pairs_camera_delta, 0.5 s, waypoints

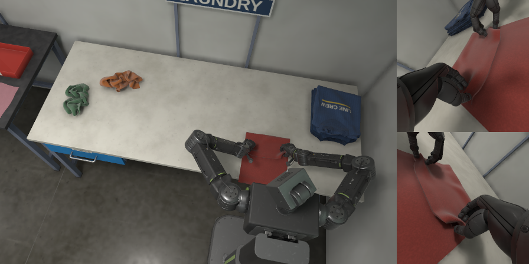R 501 123 1788, -5 38 92, -36 -87 34, 18, tips 13 24 104, 18 54 105, 3 55 105, -11 55 102, -23 55 92. L 301 106 1792, 4 40 92, -68 69 -27, 16, tips 12 -25 104, 18 -53 105, 4 -54 105, -10 -53 102, -23 -55 92. Base. Camera 2467, 2 -45 -89

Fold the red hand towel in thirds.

R: position x=+3 y=+4 z=-11 grip=+13 thumb thumb_x=+0 thumb_y=-8 thumb_z=+0 index index_x=+0 index_y=+7 index_z=+0 middle middle_x=+0 middle_y=+7 middle_z=+0 ring ring_x=+0 ring_y=+7 ring_z=+0 little little_x=+0 little_y=+8 little_z=+0 | L: position x=-6 y=+2 z=-10 grip=+15 thumb thumb_x=+0 thumb_y=+9 thumb_z=+0 index index_x=+0 index_y=-9 index_z=+0 middle middle_x=+0 middle_y=-9 middle_z=+0 ring ring_x=+0 ring_y=-10 ring_z=+0 little little_x=+0 little_y=-10 little_z=+0
